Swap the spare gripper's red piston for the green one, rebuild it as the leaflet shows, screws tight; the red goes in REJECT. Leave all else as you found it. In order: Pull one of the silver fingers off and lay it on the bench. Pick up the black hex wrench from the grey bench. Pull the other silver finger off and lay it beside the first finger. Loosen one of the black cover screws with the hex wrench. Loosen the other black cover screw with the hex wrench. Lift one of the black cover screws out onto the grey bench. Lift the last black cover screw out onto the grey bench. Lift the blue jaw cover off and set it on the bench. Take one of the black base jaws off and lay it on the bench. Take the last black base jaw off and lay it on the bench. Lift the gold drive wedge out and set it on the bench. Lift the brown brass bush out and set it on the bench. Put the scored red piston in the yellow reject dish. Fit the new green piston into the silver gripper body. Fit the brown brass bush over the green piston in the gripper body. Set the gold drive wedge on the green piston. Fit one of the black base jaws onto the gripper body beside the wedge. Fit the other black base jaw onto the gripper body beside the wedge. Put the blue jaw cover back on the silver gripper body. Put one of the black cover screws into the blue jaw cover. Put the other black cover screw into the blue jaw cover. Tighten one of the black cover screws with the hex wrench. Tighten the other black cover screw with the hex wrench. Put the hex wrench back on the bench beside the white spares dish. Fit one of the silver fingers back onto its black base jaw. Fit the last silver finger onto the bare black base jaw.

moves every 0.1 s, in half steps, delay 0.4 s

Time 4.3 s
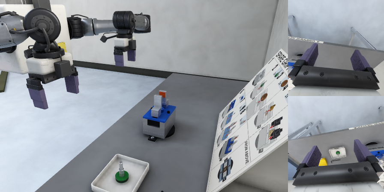C523 R442552370500600500545500589094e365519347 L477556476500600500545500589094e496520555

hold
B504500501
B516500502
B531500504
B545500506
B555500508
B561500508
B561500508
B556500508
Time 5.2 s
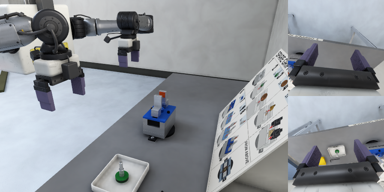C523 R453552367500600500544500590094e376519342 L487556472500600500544500590094e505520551

B547499507
B534499505
B519499502
hold
hold
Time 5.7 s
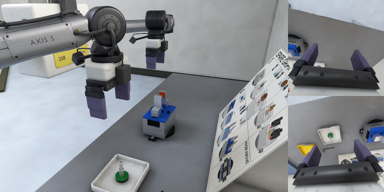C523 R482552356501600500542500591094e402519331 L513556463500600500541500591094e526520544

hold
hold
hold
hold
hold
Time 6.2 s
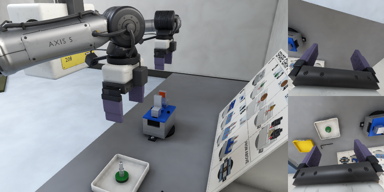C523 R488552354500600500541500591094e412519327 L519556461500600500541500591094e534520540

hold
hold
R509508489500520500500 L500484493
R517518475500544500464 L497472477500500500460
R528530461500568500500 L495476441500502500460
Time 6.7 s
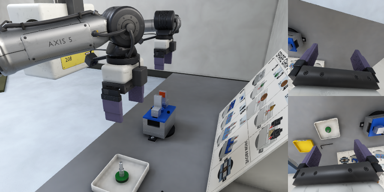C523 R488552354500600500541500591094e412519327 L519556461500600500541500591094e534520540

R534538450500584500500 L494490408500502500460
R537542445500594500500 L491498390500502500500
R537540445500596500500e523512504 L489500389
R538542448498596499500e526508506 L489502389498502499460
R538542448498596499500e528508507 L490502387498502499460
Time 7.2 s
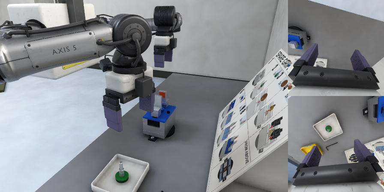C523 R493558347500600500576500565093e414521328 L518552450500600500542500591094e535518529

R535546449498590499500 L490500387498504499460
R530552453500580500500 L491500390498502499467
R521562468500556500500 L492506400500502500500e466490408
R512564484498530499500 L493512417e467494425
R505552496498512499500 L495516449498502499500
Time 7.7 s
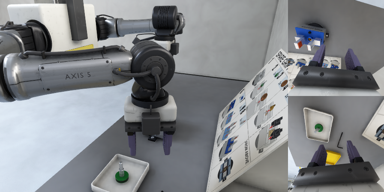C523 R503569333500600500599500485058e421524329 L515552421500600500543500590054e531517500

R502536501 L497520477
R501516503 L500514496
R500506500
hold
hold
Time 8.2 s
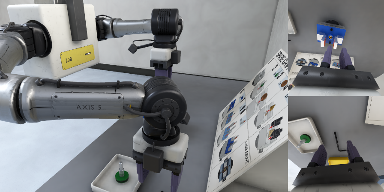C523 R506582328500600500591500458058e425530331 L514555403500600500545500590024e525517484

hold
hold
hold
hold
R500518500 L498518499500498500500
R499538502500500500468 L497538501
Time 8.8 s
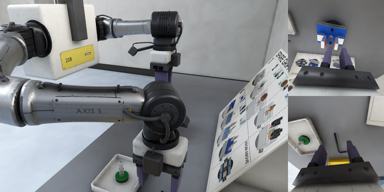C523 R506583328500600500591500459058e424530331 L514556403500600500544500590024e525517484

R499554502 L496556502
R500556500 L498560503
R500542500 L500548500
R502522501 L500532500
R502506501 L500514500
R499504502 L500506500
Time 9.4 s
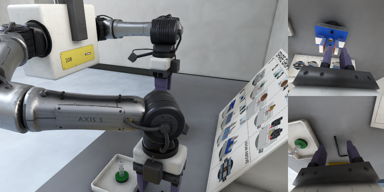C523 R506591328500600500591500459056e425535331 L513564403500600500544500590024e525523484

hold
R497504501500498500474 L499500502500500500476
L499500502
hold
hold
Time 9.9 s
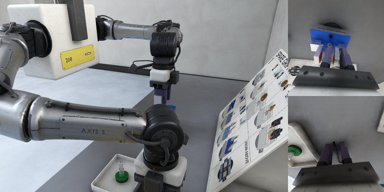C523 R506595328500600500591500458025e425536332 L513570403500600500544500590024e525526484

hold
hold
hold
hold
hold
